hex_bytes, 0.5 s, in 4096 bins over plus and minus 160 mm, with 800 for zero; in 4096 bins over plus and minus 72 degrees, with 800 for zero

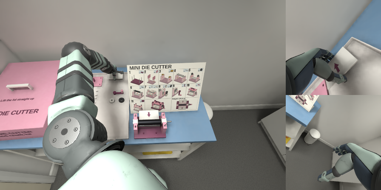R 530 502 -112, 2 100 1, 40 -1 92, 81, tips 13 -10 103, 18 89 104, 4 90 105, -10 90 102. L -201 699 659, 0 100 1, 4 2 -100, 63, tips 13 1 104, 17 -74 105, 3 -74 105, -11 -73 102. Base. Head 43 55. Camera 742, 0 82 57, 100 0 0

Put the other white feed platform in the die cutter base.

80080080080080080000080080080080080080080080080080080080080080080080080080072F8027397FF8018778068028217F47FF803801800800800800800
